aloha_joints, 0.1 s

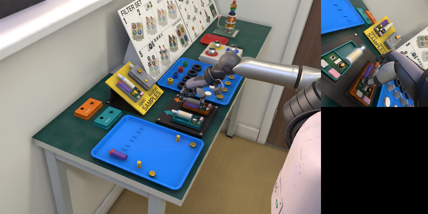R joints 120 121 56 110 -109 -51 4, 359 -477 36, 2 1 -100, 99 -17 1, 36, tips 13 6 105, 13 73 105, 5 37 55, -8 36 49. Torso joints 730. Base. Camera 259 443 697, 17 -78 -60, -96 -26 6
[2.095, 2.107, 0.985, 1.913, -1.896, -0.884, 0.074, 0.45, 0.013, 0.006, 0.105, 0.013, 0.073, 0.105, 0.005, 0.037, 0.055, -0.008, 0.036, 0.049, 0.730, 0.000, 0.000, 0.000]

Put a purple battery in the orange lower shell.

[2.093, 2.107, 1.007, 1.921, -1.889, -0.904, 0.076, 0.47, 0.013, 0.005, 0.105, 0.013, 0.072, 0.105, 0.005, 0.037, 0.055, -0.008, 0.036, 0.049, 0.730, 0.000, 0.000, 0.000]
